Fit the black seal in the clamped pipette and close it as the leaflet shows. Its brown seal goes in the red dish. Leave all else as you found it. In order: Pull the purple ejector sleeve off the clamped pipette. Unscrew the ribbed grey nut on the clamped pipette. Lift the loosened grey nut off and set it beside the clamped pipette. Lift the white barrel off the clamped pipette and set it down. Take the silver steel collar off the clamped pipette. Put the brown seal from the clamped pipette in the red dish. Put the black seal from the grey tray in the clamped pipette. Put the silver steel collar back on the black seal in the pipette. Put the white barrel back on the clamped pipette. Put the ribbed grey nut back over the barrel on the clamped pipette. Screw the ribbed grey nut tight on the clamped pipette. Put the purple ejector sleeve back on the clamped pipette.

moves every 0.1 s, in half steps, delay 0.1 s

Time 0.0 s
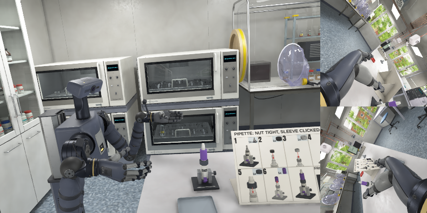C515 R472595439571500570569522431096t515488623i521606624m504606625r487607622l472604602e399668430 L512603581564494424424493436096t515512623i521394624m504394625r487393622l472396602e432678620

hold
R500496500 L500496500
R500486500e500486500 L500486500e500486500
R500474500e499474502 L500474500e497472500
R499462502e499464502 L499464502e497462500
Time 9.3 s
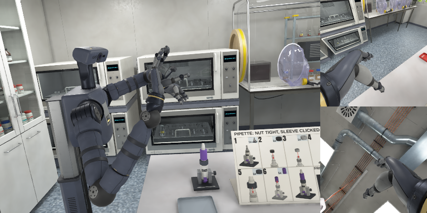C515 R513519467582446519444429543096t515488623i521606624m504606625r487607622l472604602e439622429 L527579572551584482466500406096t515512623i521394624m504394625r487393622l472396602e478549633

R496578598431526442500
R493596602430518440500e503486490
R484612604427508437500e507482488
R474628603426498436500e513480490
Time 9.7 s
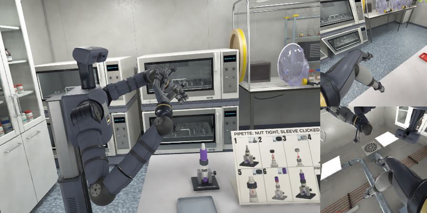C515 R510541493553428544436500577096t515488623i521606624m504606625r487607622l472604602e441619427 L527579572551584482466500406096t515512623i521394624m504394625r487393622l472396602e478549633

R465644602424484435500
R456642597424472438500
R456618585430466447500
R464580568439468458500e563452500
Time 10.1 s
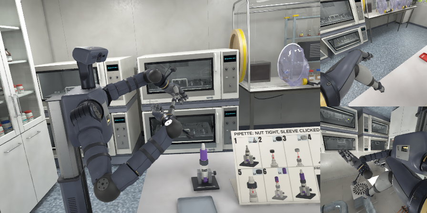C515 R500572516510449585441566547096t515488623i521606624m504606625r487607622l472604602e448614427 L527579571551584482466500406096t515512623i521394624m504394625r487393622l472396602e478549633

R476548552446476469500e563446500
R483532542452484474500e556444502
R487526533457486475500e550442503
R492524524458490476500e545442504
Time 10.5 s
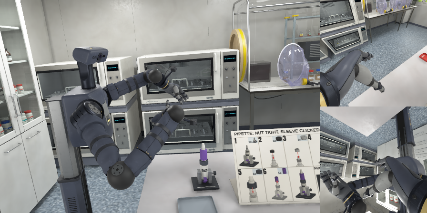C515 R495582526488484598455589510096t515488623i521606624m504606625r487607622l472604602e461602427 L527579572551584482466500406096t515512623i521394624m504394625r487393622l472396602e478549633

R498526516458492476500e540440503
R503528512457494475500e540442507
R507530508457496475500e537440511
R509530504459498474500e530442507
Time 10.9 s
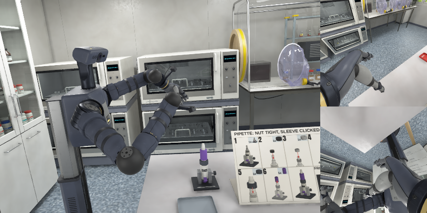C515 R496590529484519597473594477096t515488623i521606624m504606625r487607622l472604602e469589428 L527579571551584482466500406096t515512623i521394624m504394625r487393622l472396602e478549633

R510528500459498474500e529442512
R512526497459498474500e528442513
R516526495461500473500e525440517
R522522491461502473500e522444514
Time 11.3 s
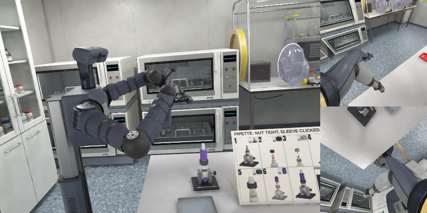C515 R499597528490550586492586449096t515488623i521606624m504606625r487607622l472604602e475576431 L527579572551584482466500406096t515512623i521394624m504394625r487393622l472396602e478549633

R524518485463502472500e518442516
R525512481465502471500e514444515
R527508478465504471500e511438516
R528504473466506472500e508444516
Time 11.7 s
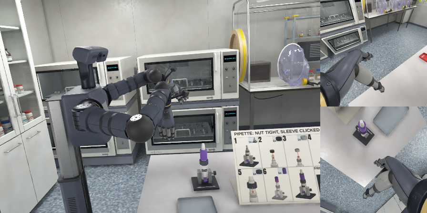C515 R504601524502570571506571430096t515488623i521606624m504606625r487607622l472604602e477567434 L527579572551584482466500406096t515512623i521394624m504394625r487393622l472396602e478548633

R530498470468506473500e505450514
R532494464469504471500e498448509
R533492460469504474500e497452510
R531486459469506474500e497456510
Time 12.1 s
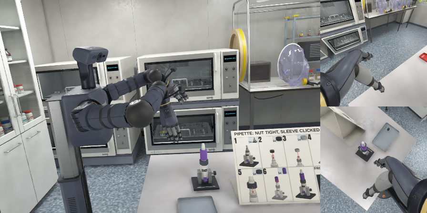C515 R513601514523584550517547413096t515488623i521606624m504606625r487607622l472604602e478553437 L527579572551584482466500406096t515512623i521394624m504394625r487393622l472396602e478549633

R531484456471506475500e494458508
R528482456471504478500e492464504
R527480458473504479500e492468507
R523480460476506482500e492470504
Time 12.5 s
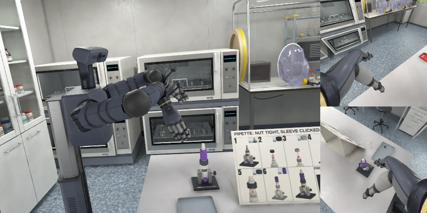C515 R520597504539587530520524405096t515488623i521606624m504606625r487607622l472604602e476545438 L527579572551584482466500406096t515512623i521394624m504394625r487393622l472396602e478549633

R521478463478506483500e494474505
R517480468481504485500e493480502
R513482472484504488500e493484502
R510484477486504489500e496486505
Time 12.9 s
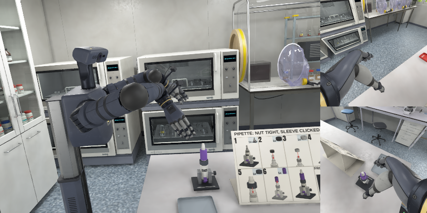C515 R525593496550585516518507402096t515488623i521606624m504606625r487607622l472604602e475540438 L527579572551584482466500406096t515512623i521394624m504394625r487393622l472396602e478549633

R508488483489502492500e496488502
R507490488492502494500
R503494492
hold
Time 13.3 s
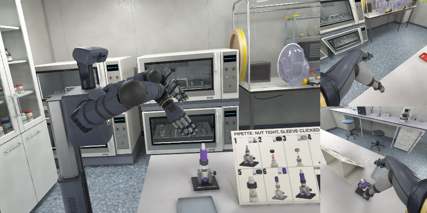C515 R526591492554584510517500401096t515488623i521606624m504606625r487607622l472604602e474538439 L527579572551584482466500406096t515512623i521394624m504394625r487393622l472396602e478549633

hold
R493522500e500496503
R487548498e502494507
R484566498e511510508
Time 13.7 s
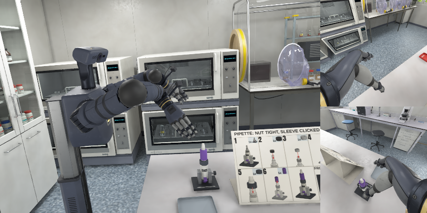C515 R525596492554584509517500401096t515488623i521606624m504606625r487607622l472604602e474537439 L527579572551584482466500406096t515512623i521394624m504394625r487393622l472396602e478549633

R481574498e518526506
R482566497 L500500500
R488548496
R494526498
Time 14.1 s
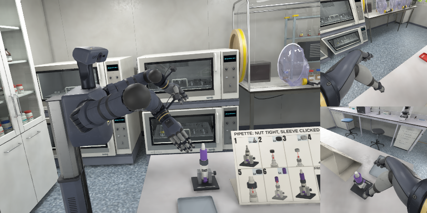C515 R522608491554584509517500401096t515488623i521606624m504606625r487607622l472604602e477542440 L527579572551584482466500406096t515512623i521394624m504394625r487393622l472396602e478549633

hold
hold
hold
hold
R500500500498500499500r500498500
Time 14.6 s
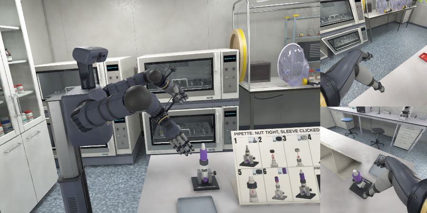C515 R521611491554584509517500401096t515488623i521606624m504606625r487607622l472604602e478543440 L526579572551584482466500406096t515512623i521394624m504394625r487393622l472396602e478549633

Ri501500500m501500500r500480501l501492504
Ri502500500r501448487l503463506
Ri502500500m502500500r502438457l507439486
Rr502459447l506447460
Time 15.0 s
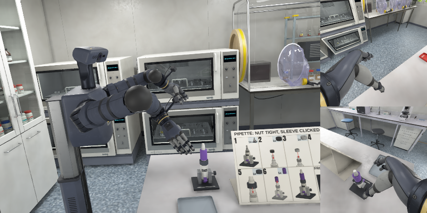C515 R521611491554584509517500401096t515488623i522605624m505606625r488567616l474579609e478543441 L526579572551584482466500406096t515512623i521394624m504394625r487393622l472396602e478549633

Rl505474456
Rr501499487l501496474
Rr500500498l500500492
R502502501t500504501i501493501m500496500r500500497l500500495
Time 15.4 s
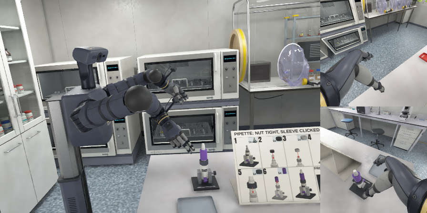C515 R521611491554584509517500401096t515488623i523606624m506606625r490540569l479539565e478543441 L526579572551584482466500406096t515512623i521394624m504394625r487393622l472396602e478549633

R516514502t500512501i501485501m500488500
R534528505i500486501m500488500
R545538507t500513500i500489500m500488500
R548540509t500512500i500489500m500488500
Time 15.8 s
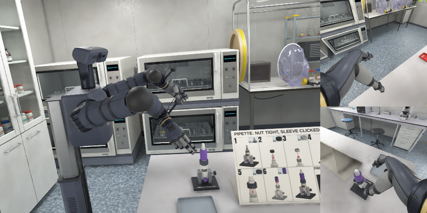C515 R526615492554584509517500401079t515499624i524591626m506595625r490540566l479539560e481546443 L526579572551584482466500406096t515512623i521394624m504394625r487393622l472396602e478549633

R542532507500500500500t500513500i500489500m500488500
R535524507t500506500i500496500m500489500
R531518506t500504500i500497500m500495500
R526512505t500499500i500499500m501500500
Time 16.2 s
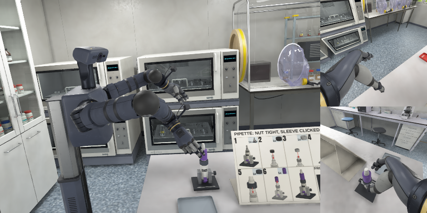C515 R535621493554584509517500401055t515511624i524580626m506582625r490540566l479539560e484549446 L527579572551584482466500406096t515512623i521394624m504394625r487393622l472396602e478549633

R516506502t500509499i500494499m500497499r500500499l500501499
R504502501t500503500i500499500m500499500r500500499
Rt500509499i500496499m500495499
Rt500498500i500502500m500500501r500500501
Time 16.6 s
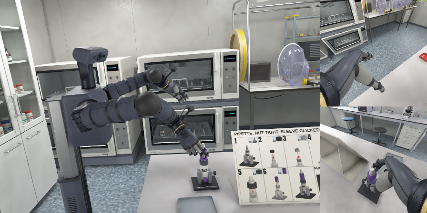C515 R538623494554584509517500401046t515516624i524577625m506579625r490540566l478539559e485551448 L527579572551584482466500406096t515512623i521394624m504394625r487393622l472396602e478549633

Rm500501500
hold
Rt500504500i500495500m500495500
Ri500495500m500495500
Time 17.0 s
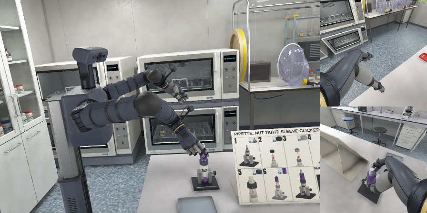C515 R538623494554584509517500401048t515515624i524578625m506579625r490540566l478540559e485551448 L526579572551584482466500406096t515512623i521394624m504394625r487393622l472396602e478549633

Rm500495500
Rt500504500i500496500m500495500
Ri500496500m500495500
Rt500503500i500496500m500495500
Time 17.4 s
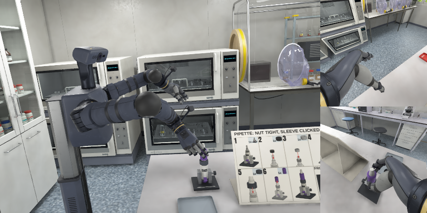C515 R538623494554584509517500401037t515520624i524573625m506573625r490540566l478540559e485551448 L526579572551584482466500406096t515512623i521394624m504394625r487393622l472396602e478549633

Rt500503500i500496500m500495500
Rt500503500i500496500m500495500
Rt499503500i500496500m500495500
Rt499499500i500496500m500500499
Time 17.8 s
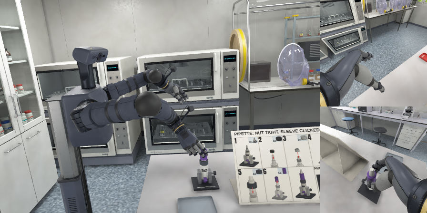C515 R538623494554584509517500401029t516523624i524568625m506567625r490540566l478540559e485551448 L526579572551584482466500406096t515512623i521394624m504394625r487393622l472396602e478549633

R500498500t500504500i500498500m500497499r500500499
R499496502t501516496i499494498m500493497r500500497l501500498
R499494502t502525493i498490497m499489496
R500492500t502519495i499492498m499491497r500500497l501500497
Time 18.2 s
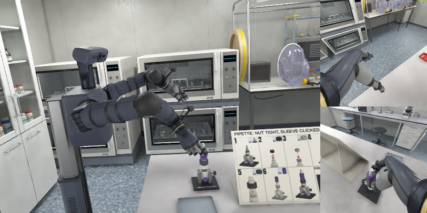C515 R538623494554584509517500401025t515525624i524566625m506565625r490540565l479540558e485550448 L527579572551584482466500406096t515512623i521394624m504394625r487393622l472396602e478549633

R500488500t503520494i499490497m500490496r500500497
R500486500t503523492i499489496m500489495r500500497l501500498
R497484500t503524492i498488496m500488495r500500497l500500498
R497474500r500500497l500500498
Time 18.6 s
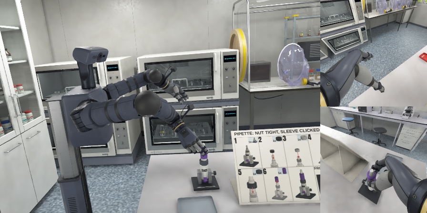C515 R538620494554584509517500401024t515526624i524566625m506565625r490540561l479540555e484549447 L526579572551584482466500406096t515512623i521394624m504394625r487393622l472396602e478549633

R500454500t502517496i498492498m500491497l500500498e488470496
R500434500t501517495r500501497l500501498
R500428500m500492497l500501498
R500436500
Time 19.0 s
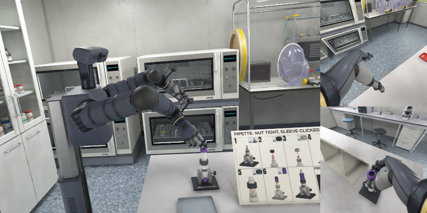C515 R538611494554584509517500401024t516526624i523566625m506565625r490540558l479540553e482544446 L527579572551584482466500406096t515512623i521394624m504394625r487393622l472396602e478549633

R500456500
R500482500i499491497r500501499l500501499
hold
hold
